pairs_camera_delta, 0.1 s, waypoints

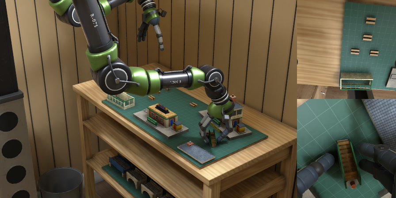R 224 137 1608, -19 90 39, -97 -10 -22, 31, tips 0 -25 145, 12 24 146, -12 23 146. L 11 -242 1981, 1 90 44, 59 35 -73, 126, tips 0 75 145, 12 -73 147, -12 -73 147. Base. Camera 862, -1 -90 -44

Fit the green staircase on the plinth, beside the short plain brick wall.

R: position x=+0 y=+0 z=+0 rotation rx=+0.3 ry=+0.0 rz=+0.1 grip=-11 thumb thumb_x=+0 thumb_y=+8 thumb_z=+0 index index_x=+0 index_y=-8 index_z=+0 middle middle_x=+0 middle_y=-8 middle_z=+0 | L: position x=+0 y=+0 z=+1 rotation rx=+0.3 ry=+0.0 rz=+0.0 thumb thumb_x=+0 thumb_y=+0 thumb_z=+0 index index_x=+0 index_y=+1 index_z=+0 middle middle_x=+0 middle_y=+0 middle_z=+0 | base forward=-1 left=+0 turn_left=+0.0
